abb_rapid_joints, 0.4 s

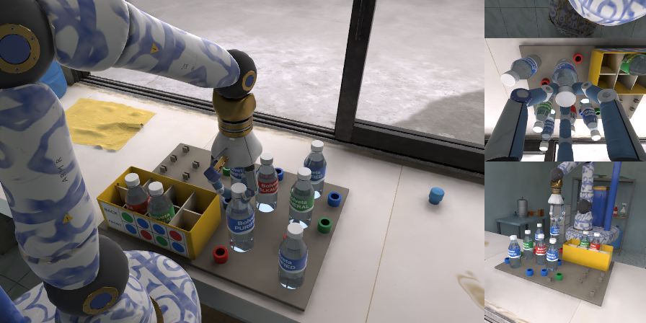R joints 12 -3 10 126 1 57 -79, 370 -5 231, 0 0 -100, 23 97 0, 25, tips 0 -20 147, 18 11 147, -18 10 146. Torso joints 589. Base. Camera -18 -388 748, 56 54 -63, 67 -74 -3
MoveAbsJ [11.8,-3.3,10.4,126.3,1.0,56.8,-78.7], vmax, fine, tool0;
g_MoveTo 24.5;
Set_thumb [0.0,-19.8,146.5];
Set_index [17.8,10.5,146.9];
Set_middle [-17.5,10.3,146.3];
Set_torso [589.4];
Set_base [0.0,0.0,0.0];

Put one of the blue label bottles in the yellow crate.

MoveAbsJ [6.0,-11.7,16.9,122.4,3.9,68.7,-67.6], vmax, fine, tool0;
g_MoveTo 9.9;
Set_thumb [0.0,-4.0,138.7];
Set_index [-3.3,-3.2,134.0];
Set_middle [2.1,-0.6,134.6];
Set_base [0.0,0.1,0.0];
